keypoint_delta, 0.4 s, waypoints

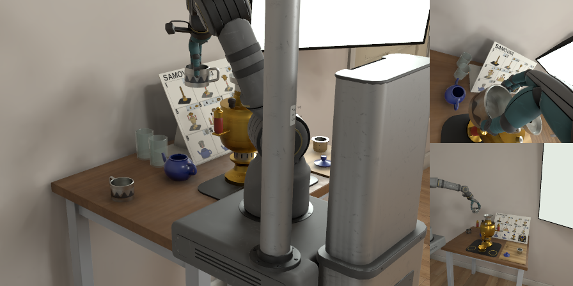R -49 380 1570, 0 100 0, -5 0 100, 57, tips 13 7 105, 20 77 106, 6 76 105. Base. Camera 730, 0 35 94, 100 1 0

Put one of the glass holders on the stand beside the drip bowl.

R581439532510501516490501483t499516498i499497500m500487498 B500500500
